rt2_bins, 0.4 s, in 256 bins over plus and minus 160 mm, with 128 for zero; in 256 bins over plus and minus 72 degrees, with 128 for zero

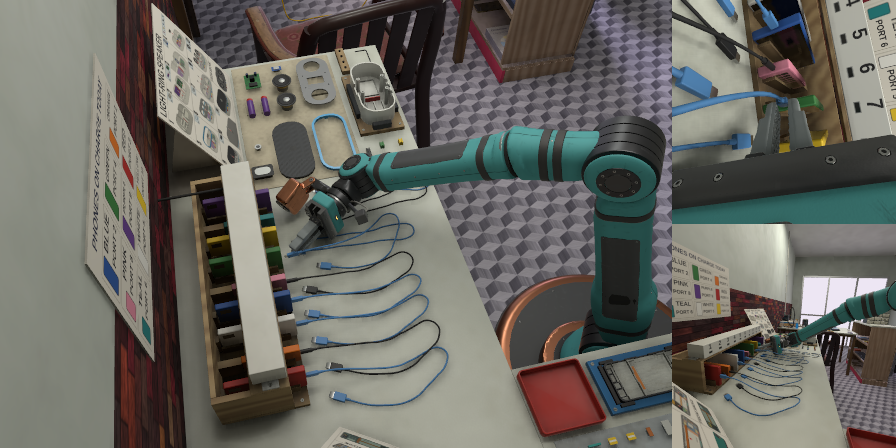R 710 -392 904, 88 43 -19, 21 0 98, 11. Camera 889 310 1964, -21 -55 -81, -92 39 -3

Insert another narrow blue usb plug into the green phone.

0 135 127 128 128 127 128 255
